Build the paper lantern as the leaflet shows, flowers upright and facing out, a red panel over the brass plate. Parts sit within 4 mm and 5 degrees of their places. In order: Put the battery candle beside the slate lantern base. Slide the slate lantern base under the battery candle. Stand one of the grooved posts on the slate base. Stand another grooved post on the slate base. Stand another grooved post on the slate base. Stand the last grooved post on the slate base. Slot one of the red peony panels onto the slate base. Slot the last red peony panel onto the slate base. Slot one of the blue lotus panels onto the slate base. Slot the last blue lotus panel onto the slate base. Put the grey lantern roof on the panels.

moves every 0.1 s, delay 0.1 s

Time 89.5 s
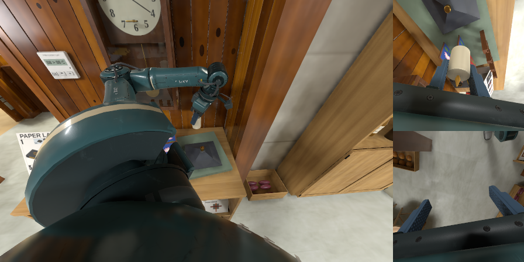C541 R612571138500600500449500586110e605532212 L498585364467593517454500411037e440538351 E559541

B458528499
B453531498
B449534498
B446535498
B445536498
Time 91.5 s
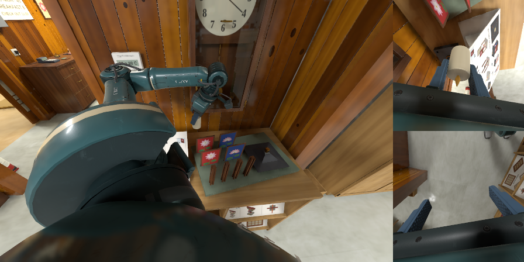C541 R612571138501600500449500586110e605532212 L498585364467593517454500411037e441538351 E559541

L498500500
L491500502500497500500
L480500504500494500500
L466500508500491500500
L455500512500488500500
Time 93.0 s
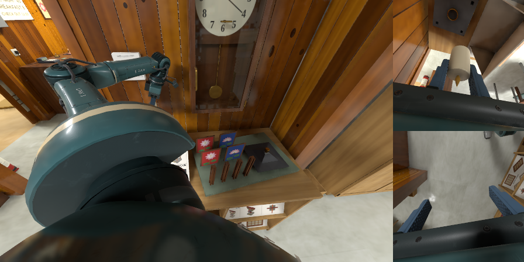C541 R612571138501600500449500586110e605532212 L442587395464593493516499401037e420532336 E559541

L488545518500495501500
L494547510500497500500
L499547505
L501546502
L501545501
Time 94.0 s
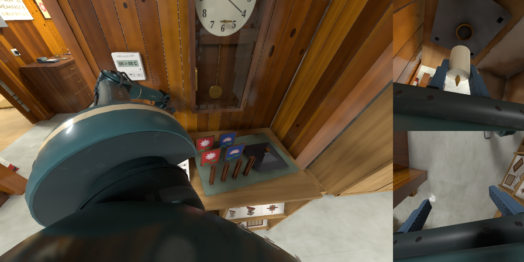C541 R612571138501600500449500586110e605532212 L435633404464593490526499403037e437541349 E559541

L500532500
L500522500
L500511500
L501504500
hold
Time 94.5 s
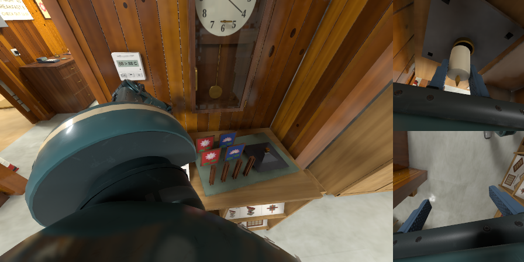C541 R612571138501600500449500586110e605532212 L435648404464593490526500403037e445549352 E559541

hold
L500501498
L501503496
L501505497
L500506499
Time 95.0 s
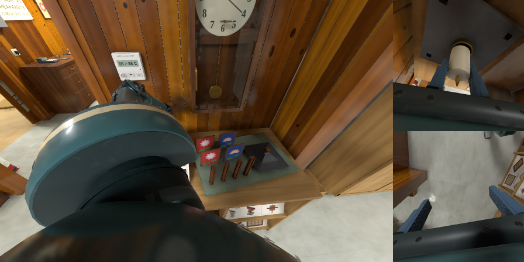C541 R612571138501600500449500586110e605532212 L436649403464593490526500403037e445550352 E559541

L500507500
L500507500
L501507500499500500500
L500507500
hold
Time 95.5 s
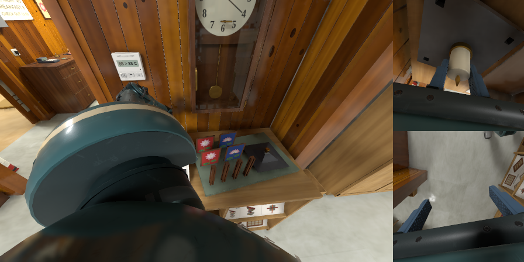C541 R612571138501600500449500586110e605532212 L436653403464593490526500403037e447552352 E559541

L500502500
hold
hold
L500502500500500500527
hold
hold
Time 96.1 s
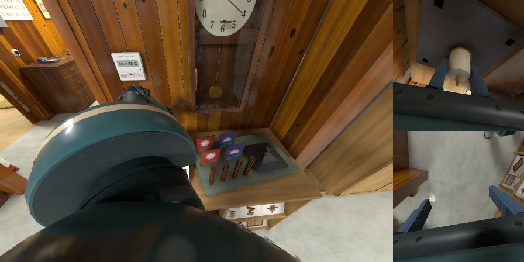C541 R612571138501600500449500586110e605532212 L436654403464593490526499403043e448553353 E559541

hold
hold
hold
L501501500501500497500
L502504500502500490500
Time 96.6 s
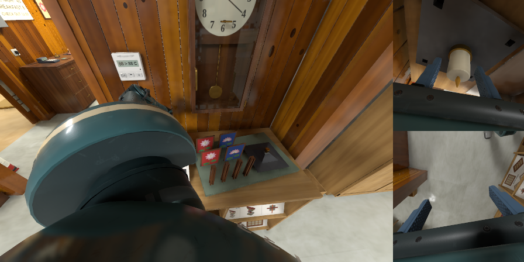C541 R612571138501600500449500586110e605532212 L436654403464593490526499403064e448553352 E559541

L503507500504500483500
L504509501506500477500
L503508502507500479500
L502506502505500486500
L502506501502500492500
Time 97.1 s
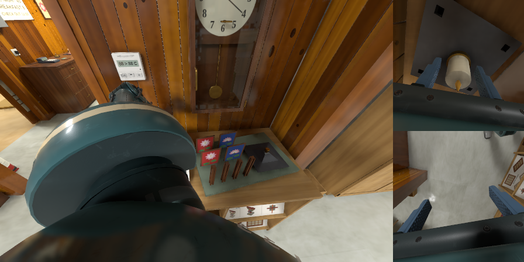C541 R612571138501600500449500586110e605532212 L437658403493600497526499403064e442550350 E559541

L501506501
L500505500501500499460
L500503499500500500460
L499501499500500500460
L500500500500500500460
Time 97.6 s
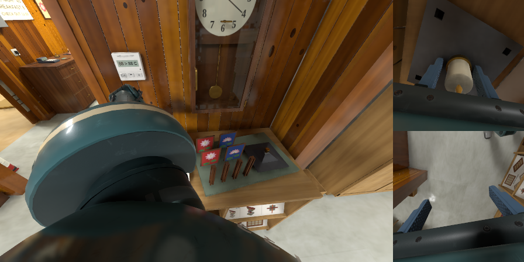C541 R612571138501600500449500586110e605532212 L438660403500600499526499403049e442552350 E559541

L500500500500500500460
L500500500500500500490
L503500499500500500490
L508500496500500500490
L513500493
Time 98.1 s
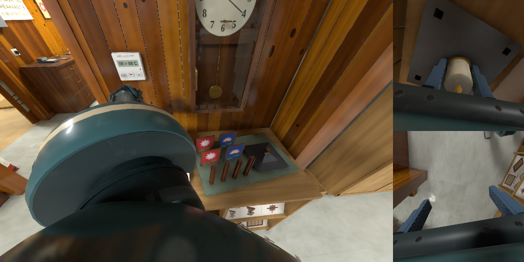C541 R612571138501600500449500586110e605532212 L438660403500600500526500403045e442552350 E559541

L518500490
L520500489
L520500490
L516499492
L511499495
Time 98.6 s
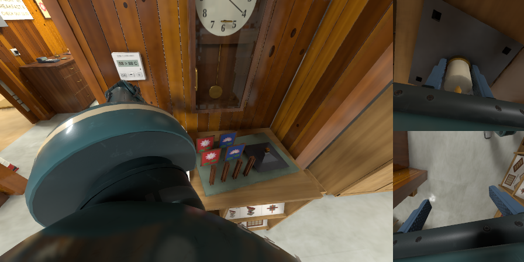C541 R612571138501600500449500586110e605532212 L444660399499600500526500403045e440548350 E559541

hold
hold
hold
L505500499500499499519
hold
hold
